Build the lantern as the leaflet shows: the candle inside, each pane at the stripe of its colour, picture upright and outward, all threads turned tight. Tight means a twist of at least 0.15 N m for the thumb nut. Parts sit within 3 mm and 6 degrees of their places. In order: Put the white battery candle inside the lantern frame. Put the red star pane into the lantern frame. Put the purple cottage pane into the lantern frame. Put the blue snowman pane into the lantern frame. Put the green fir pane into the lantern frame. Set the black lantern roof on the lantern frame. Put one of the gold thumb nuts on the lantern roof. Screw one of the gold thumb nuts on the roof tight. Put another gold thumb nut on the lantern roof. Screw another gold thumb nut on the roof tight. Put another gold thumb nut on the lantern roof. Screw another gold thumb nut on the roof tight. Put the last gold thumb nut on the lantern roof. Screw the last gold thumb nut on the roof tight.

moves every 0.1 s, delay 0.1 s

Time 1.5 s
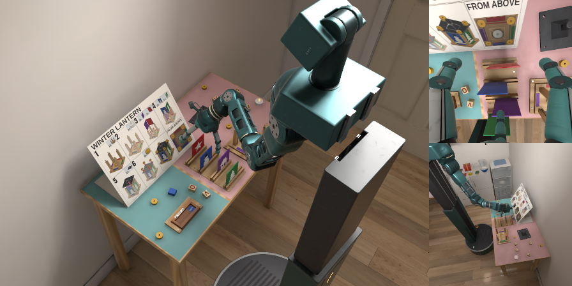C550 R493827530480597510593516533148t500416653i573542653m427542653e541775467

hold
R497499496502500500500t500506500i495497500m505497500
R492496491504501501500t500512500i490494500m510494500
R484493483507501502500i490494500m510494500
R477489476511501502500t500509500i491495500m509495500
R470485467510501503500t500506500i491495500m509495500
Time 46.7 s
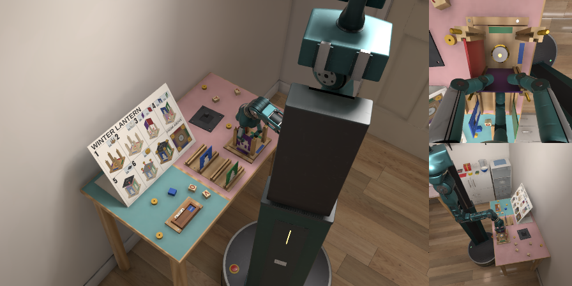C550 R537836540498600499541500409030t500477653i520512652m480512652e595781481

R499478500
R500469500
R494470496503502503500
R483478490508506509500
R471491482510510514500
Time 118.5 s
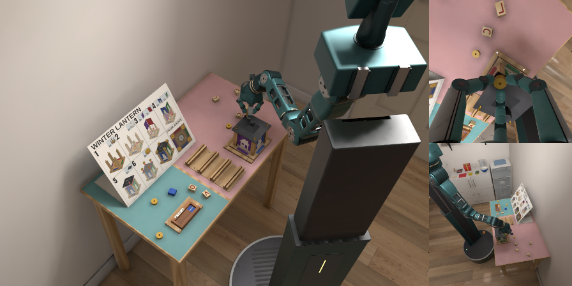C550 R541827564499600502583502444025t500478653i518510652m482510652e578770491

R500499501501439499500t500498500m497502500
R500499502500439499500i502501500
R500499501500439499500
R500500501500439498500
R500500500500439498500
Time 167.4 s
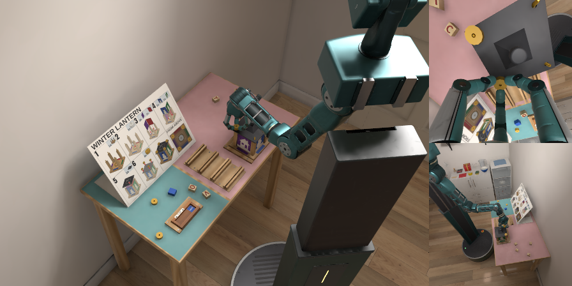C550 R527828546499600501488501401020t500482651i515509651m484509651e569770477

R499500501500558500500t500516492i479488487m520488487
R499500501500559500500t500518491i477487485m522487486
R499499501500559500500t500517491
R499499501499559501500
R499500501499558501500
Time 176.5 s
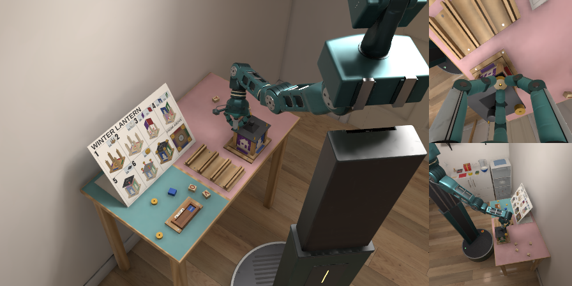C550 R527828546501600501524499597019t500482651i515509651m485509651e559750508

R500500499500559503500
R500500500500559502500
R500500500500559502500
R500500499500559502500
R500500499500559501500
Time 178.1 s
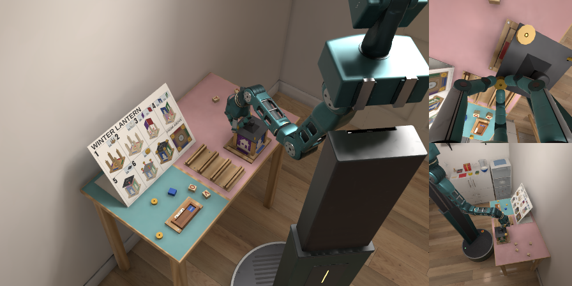C550 R527828546499600501573502432019t500482651i516509651m484509651e575771477

R500498500500477499500t500498500i501501500m499501500
R500498500500462499500t500498500i501501500m498501500
R501498500500449499500
R500498501500441500500i501501499
R500499501500439500500t500498500i502501500m499501500
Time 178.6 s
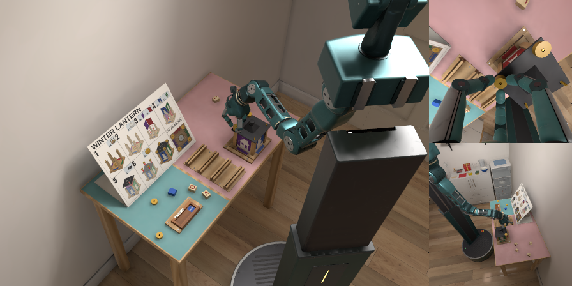C550 R527827546500600501597500476025t500479652i518510652m482511651e574769482

R499499501500439500500t500498500i503501500m498501500
R499499500500439500500t500497501m498501501
R500499500499439499500i502501501m498501501
R500500500499439499500
R500500500500440499500
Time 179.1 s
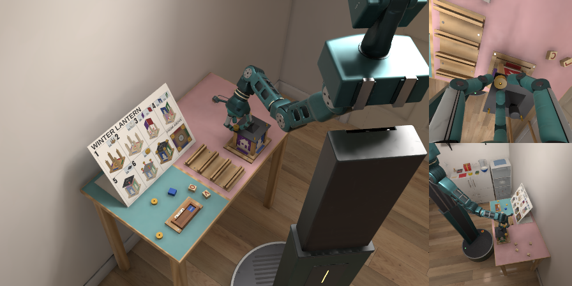C550 R527827546499600501567500574031t500476653i520512652m479512652e567759499

R500500500500440499500
R499499500500439499500
R499499500500439499500
R500499499500439499500
R500499499501439499500
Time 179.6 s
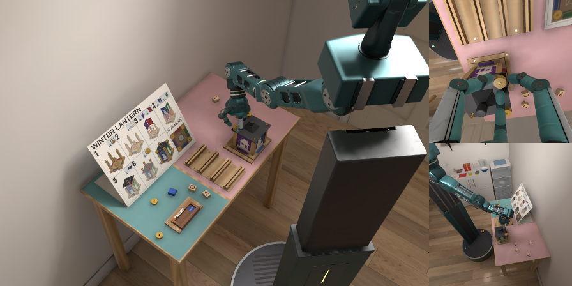C550 R527827546499600500467499595032t500475653i521512653m479512652e554744511

R500500500501439499500
R500501500501439499500
R500500500501439500500
R500501500502439500500
R500501500502439500500
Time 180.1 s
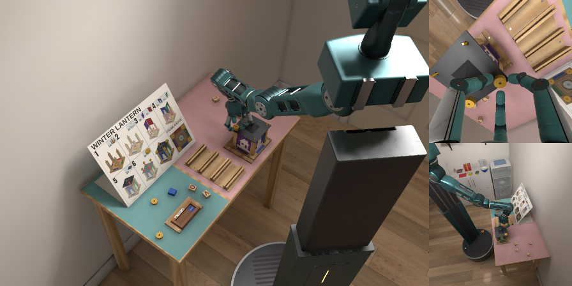C550 R527827546499600499401499516032t500475653i521512653m479512652e550751500

R500500499502439500500
R500500499502439500500
R501501499502439500500
R501502500501439500500
R500503500501439500500
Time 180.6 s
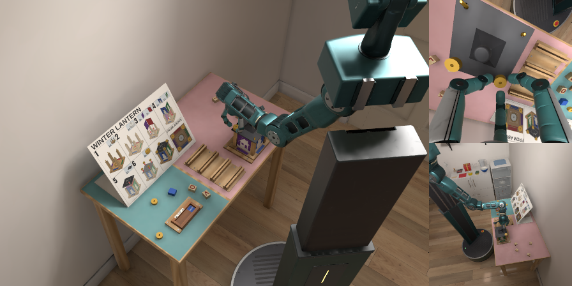C550 R527827546499600500439499421032t500475653i521512653m479512652e561765484

R500503500501441500500
R500502500501443501500
R500501501502458501500
R500500501502479501500
hold
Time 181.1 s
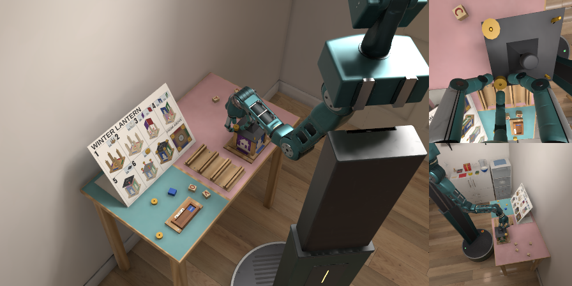C550 R527828546500600501531501405032t500475653i521512653m479512652e572771476

hold
R500501500
hold
Rt500504500i497498500m502499500
R500500500499501500500t500506500i496497500m504498500
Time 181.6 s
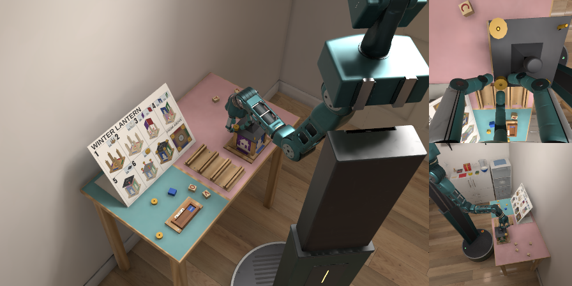C550 R527828546499600502535502406032t500475653i521512653m479512652e573771476

R500500500499503500500
R500500500499504500500t500502499i498499499m502499499
R500500499500506500500t500507497i491495496m509495496
R500500499500510500500t500510495i487493494m512493494
R500500500500516500500t500512495i485492493m514492493
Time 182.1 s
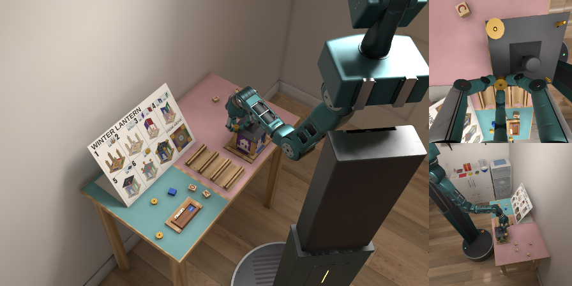C550 R527828546499600500530501405023t500481652i517510652m483510652e572771476

R500500500500526500500t500514493i483490490m516491491
R500500499500536500500t500513494i484491491m515491492
R500500499499547500500i485491492m514492492
R499500500499555501500t500512495i486492493m514492493
R499500500500558500500
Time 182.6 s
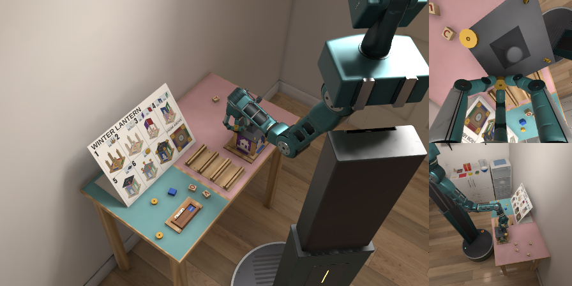C550 R527828546499600500479500402019t500482652i515509651m484509651e567769479

R499500500500558500500t500511495i487492493m513492493
R499500501499559500500m512492493
R499500501499559501500t500510496i488493494m511493494
R499500501499559501500t500509496i489493495m510493495
R499500501498558501500i489493495m510494495
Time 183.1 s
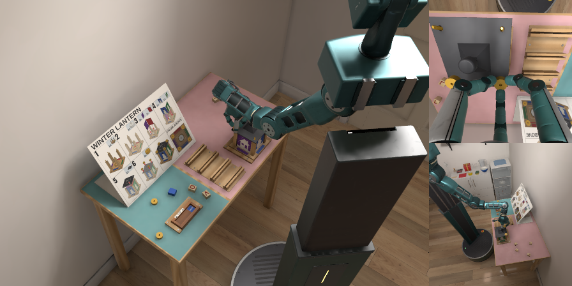C550 R527828546499600501405499468019t500482652i516509652m484509651e555759492

R499500501498558501500i490494495m509494495
R499500501498559501500t500508497m509494496
R499500501499559501500i491494495m508495496
R499500501499559501500t500507497m508495496
R500500501499559501500i492495496m507495496
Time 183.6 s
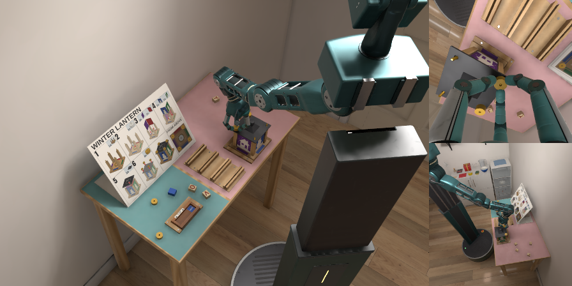C550 R527828546500600501424499565020t500482652i516509652m484509651e549744508

R500500501499559502500i493495496
R500501500499559502500t500506498m506495497
R500501500500559502500t500506497m507495497
R500500500500560502500t500507497i492494496m507495496
R500500500500560502500i492494496m507495496
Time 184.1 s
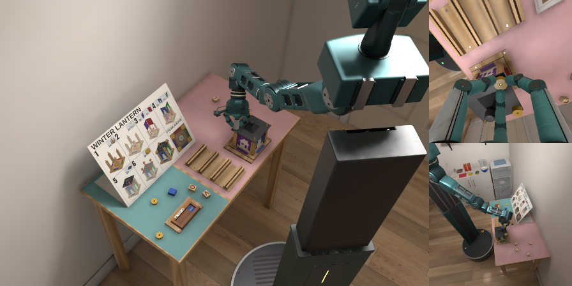C550 R527828546501600501516499599020t500482652i516509652m484509651e559750508

R500501500500559502500i491494496m508495496
R499501501500559502500t500508497i490493496m508494496
R500500500501560502500t500509496i490493495m509494495
R500500500501560502500i490493495m509494495
R500501500501559502500t500508496i491494495m508494496
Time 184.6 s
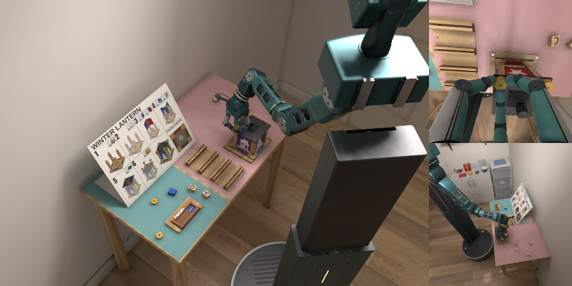C550 R527828546501600500593499536020t500482652i516509652m484509651e570764493

R499500500501558502500t500507497i492494496m508494497
R499500500501557501500i492494496m507495497
R499500500501553501500t500508497i491494496m508494496
R499500501501535502500i492494496m508494496
R499500501502515501500t500507497i492494496m507494496
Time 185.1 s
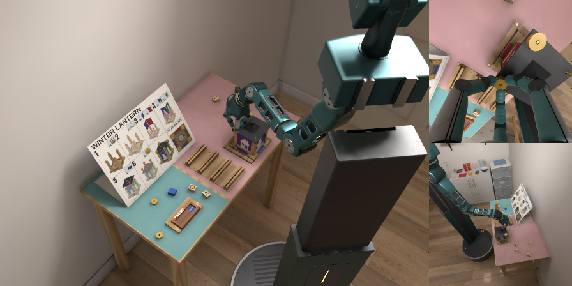C550 R527828546500600499581500441020t500482652i516509652m484509652e574770479

Rt500506497i493494496m506495496
Rt500505498i494495497m505495497
Rt500504499i495496498m504496498
R499500500500498501500t500501499i498498499m502498499
R499499500500495500500t500499500i501500500m500500501
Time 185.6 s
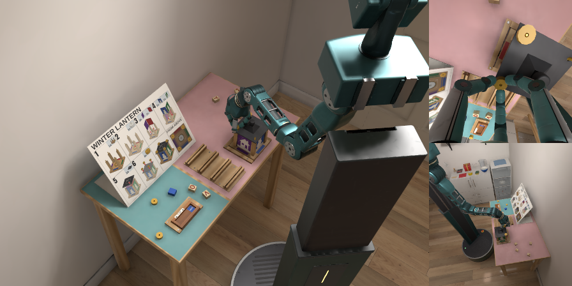C550 R527828546499600501573501431021t500482652i516509652m484509652e574771477

R499499500500487500500m499500500
R500498500500476500500t500499500i501501500m498501500
R501498500500461500500t500498500i501501500
R501497501500448500500t500496500i503502500m497502500
R500498501500441500500m498501500
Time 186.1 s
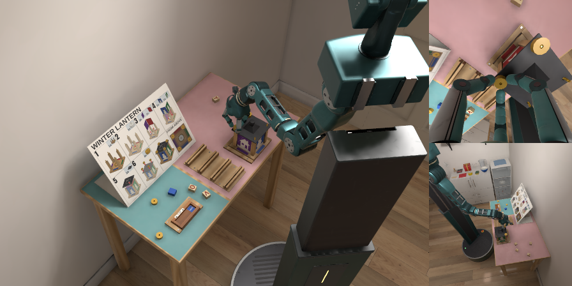C550 R527828546499600501595501468026t500479652i519511653m482510652e575770480

R500499501501439500500t500497500m498501500
R500500501501439500500
R500500500500439499500m499501501
R500499500500439499500
R500499500500439499500
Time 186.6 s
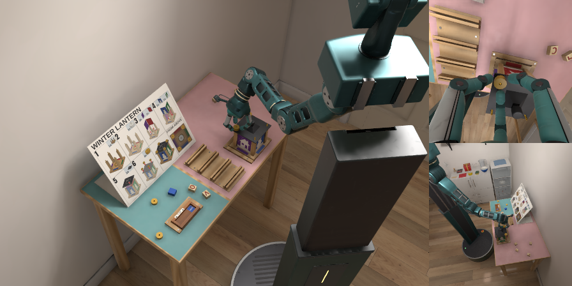C550 R527827546499600501574500568032t500476652i521512653m479512652e569762496

R500500500500440499500
R499500500500440499500
R499501500500439499500
R500501500500439499500
R500502499501439499500
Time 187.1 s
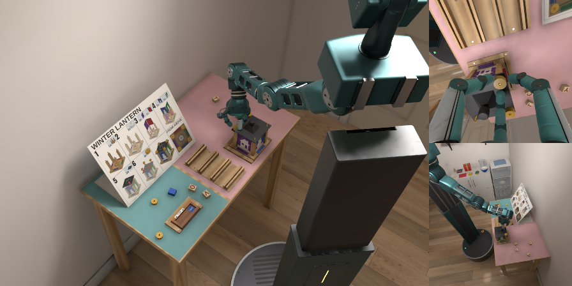C550 R527828546498600501476499597032t500476652i521512653m479512653e557747509

R500502499501442499500
R500501499501461499500
R500500500501483499500
hold
hold
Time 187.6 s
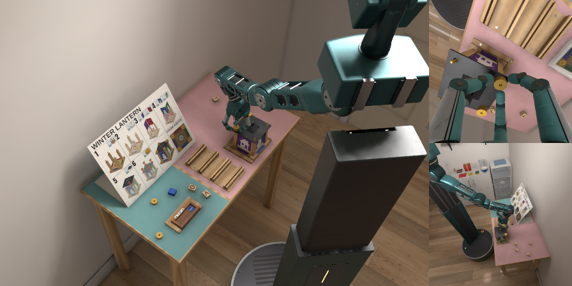C550 R527828546499600501421499561032t500476652i521512653m479512653e550745507

R499501501500501500500t500502500i497498500m503498500
R499500501500502500500t500505500i495497500m505497500
R500500501500504500500
R500500500500506500500t500504498i494497497m506497497
R500500500500510500500t500511495i486492492m514492492
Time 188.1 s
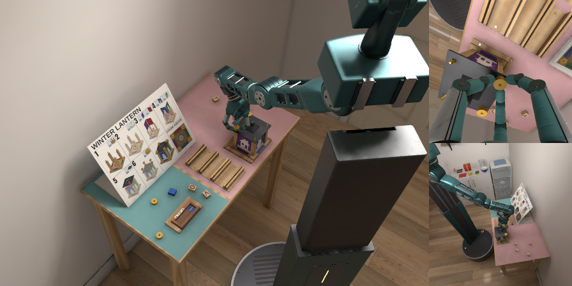C550 R527828546499600501423499564023t500480653i517510653m483510653e549744508

R500500500500515500500
R500499500500525500500t500512495i486492493m515492492
R500499500500535500500t500515493i482490490m519489489
R500499500500545501500t500512494i485491492m516491491
R500499501500552501500t500511495i486492493m515491492
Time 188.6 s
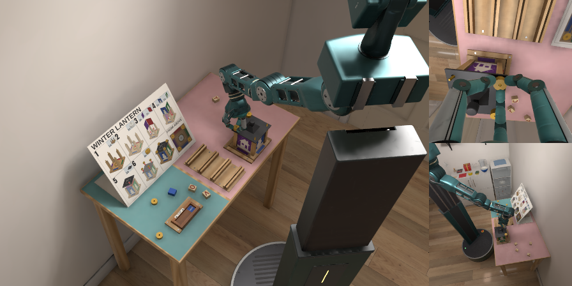C550 R527829546500600501456499590019t500481651i515509651m485509651e551742511

R501499500500556501500t500512495i486492492
R501499500500557501500t500513494i484490491m517490490
R501500499499556501500t500515493i482489489m519489489
R500500499499556501500
R500500499500557501500i483490490m518489490
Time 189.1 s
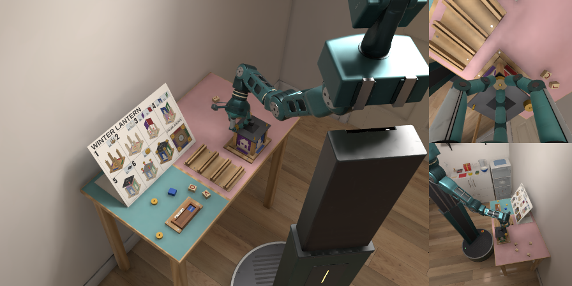C550 R527828546500600501541499591019t500481651i515509651m485509651e563754505

R501500499500557501500t500513493m517490490
R501499499500556501500t500513494i484491491m516490491
R501500499500556501500t500512494i485491491m516490491
R500500499500557501500m515491491
R500500500500557501500
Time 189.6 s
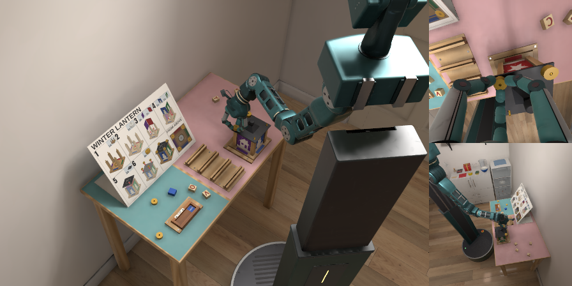C550 R527829546499600500600500505019t500481651i515509651m485509652e572766489

R500500500501555500500i485491492m515491491
R500500500501552500500m516490491
R500499500501535500500t500513494m516490491
R500499500501515500500i485491491m516490491
Rt500511495i487492493m513492493
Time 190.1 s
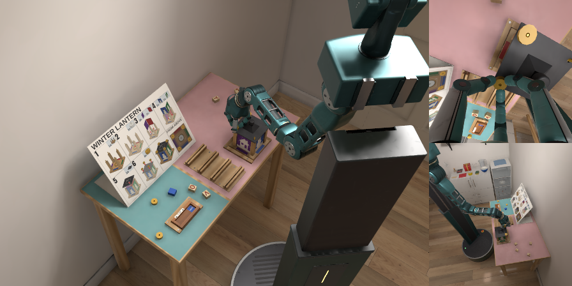C550 R527829546499600501574501433019t500481651i515509652m485509652e575771477

Rt500512495i486491492m514491492
Ri485491492m515490492
Rt500512494i486491492m515491492
Ri487491492m514491492
R501499499t500511495i488492493m513491493
Rt500510495m512492493
Rm512492493
Ri488492494m512492493
Rt500511495i488492493m513491493
R501499500500499500500t500506498i493495497m507495497
